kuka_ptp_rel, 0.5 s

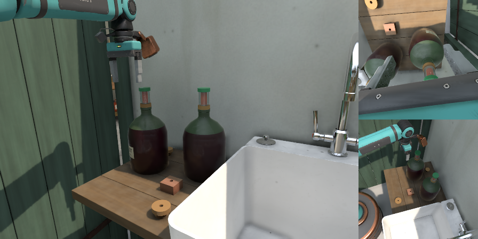R joints -5 -2 86 0 95 6, 626 54 390, 0 0 -100, 0 100 0, 90. Base. Camera -7 -453 446, 87 43 -25, 43 -90 -3

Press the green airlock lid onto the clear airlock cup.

END
